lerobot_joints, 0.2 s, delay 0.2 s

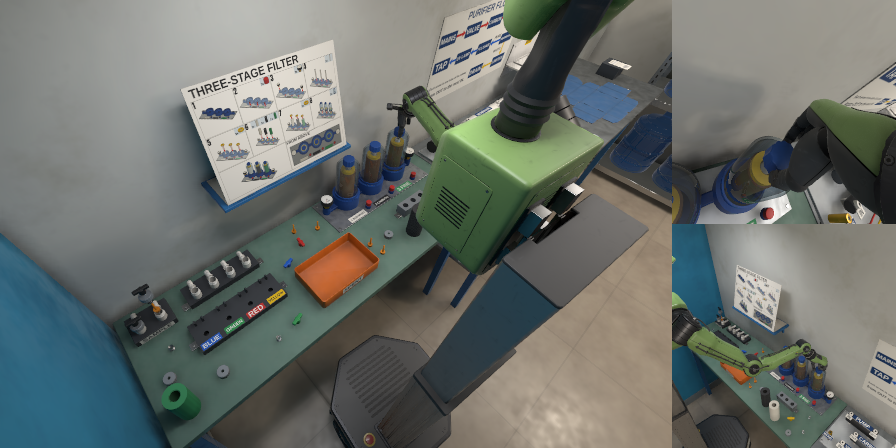R joints 35 23 60 -65 32, 640 -421 222, -1 0 -100, 77 -64 0, 21, tips 15 22 124, 16 73 125, 6 43 69, -10 40 61. Torso joints 936. Base. Camera -144 458 1010, 51 -39 -77, -57 -82 3
{"j1.pos": 34.8, "j2.pos": 22.7, "j3.pos": 60.1, "j4.pos": -64.7, "j5.pos": 31.6, "grip.pos": 22, "thumb_x.pos": 15.4, "thumb_y.pos": 21.8, "thumb_z.pos": 124.3, "index_x.pos": 15.6, "index_y.pos": 72.8, "index_z.pos": 125.3, "middle_x.pos": 6.3, "middle_y.pos": 43.4, "middle_z.pos": 68.7, "ring_x.pos": -10.2, "ring_y.pos": 40.2, "ring_z.pos": 60.6, "t1.pos": 936.1, "forward.pos": 0.0, "left.pos": 0.0, "turn_left.pos": 0.0}

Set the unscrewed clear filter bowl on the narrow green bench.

{"j1.pos": 34.7, "j2.pos": 22.9, "j3.pos": 61.5, "j4.pos": -65.9, "j5.pos": 31.6, "grip.pos": 7, "thumb_x.pos": 16.5, "thumb_y.pos": 38.5, "thumb_z.pos": 120.3, "index_x.pos": 17.4, "index_y.pos": 55.4, "index_z.pos": 121.3, "middle_x.pos": 6.3, "middle_y.pos": 43.4, "middle_z.pos": 64.4, "ring_x.pos": -10.2, "ring_y.pos": 41.5, "ring_z.pos": 56.6, "t1.pos": 936.3, "forward.pos": 0.0, "left.pos": 0.0, "turn_left.pos": 0.0}
